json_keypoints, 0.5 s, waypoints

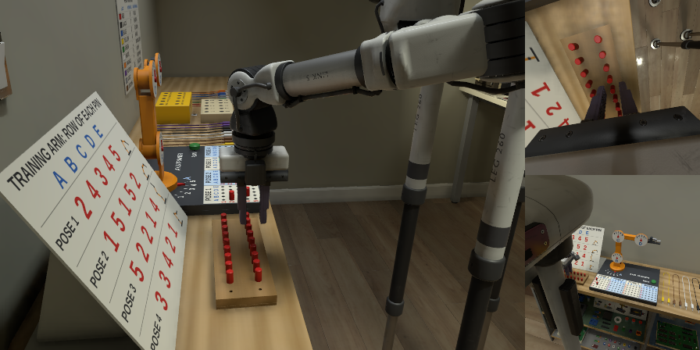R 546 118 72, 0 -1 -100, -100 0 0, 24. Camera 610 815 430, -11 -92 -37, -99 11 1
{"arm": {"points": [545.6, 120.1, 191.6, 567.6, 118.4, 71.7, 524.0, 118.4, 71.6]}}

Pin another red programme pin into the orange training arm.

{"arm": {"points": [547.8, 225.7, 187.2, 570.1, 225.0, 67.3, 526.4, 225.1, 67.1]}}
